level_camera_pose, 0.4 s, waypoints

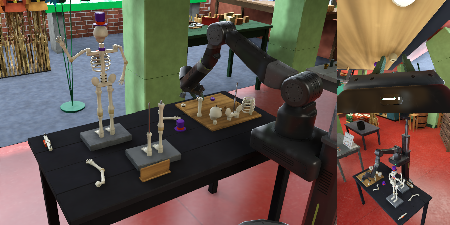R 194 785 1809, 36 80 48, -80 0 60, 46. Base. Camera 814, 1 44 90, 100 -3 0
R549696702536580548420500560046 B500500500

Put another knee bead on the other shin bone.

R549696702537580548420501560000
